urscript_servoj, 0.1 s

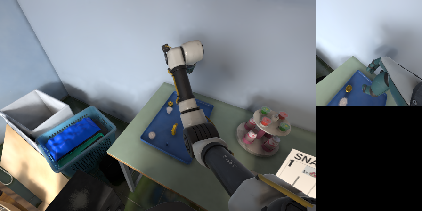R joints 50 12 77 -4 -87 33, 653 -356 202, 9 12 -99, 80 -60 0, 41, tips 15 19 124, 23 75 125, 6 75 125, -10 40 66, -21 39 59. Torso joints 314. Base. Head -20 43. Camera 100 -32 655, 64 -25 -73, -34 -94 2
servoj([0.8707, 0.2012, 1.3357, -0.0688, -1.5235, 0.5712])
rq_move(146)
set_thumb([0.015, 0.019, 0.124])
set_index([0.023, 0.075, 0.125])
set_middle([0.006, 0.075, 0.125])
set_ring([-0.010, 0.040, 0.066])
set_little([-0.021, 0.039, 0.059])
set_torso([0.314])
set_base([0.000, 0.000, 0.0000])
set_head([-0.3522, 0.7524])

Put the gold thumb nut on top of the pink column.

servoj([0.8602, 0.0906, 1.1967, -0.3104, -1.4627, 0.7363])
set_little([-0.021, 0.039, 0.060])
set_base([0.000, 0.000, 0.0002])
